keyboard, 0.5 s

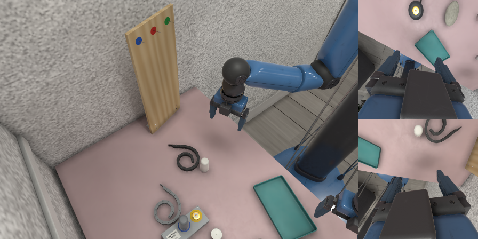R 131 677 499, 0 100 0, -85 -1 53, 94. L 383 679 160, 0 100 0, -85 0 53, 94. Base. Camera 900, -4 80 60, 100 5 0

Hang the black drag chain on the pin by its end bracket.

B 7 24 0.0
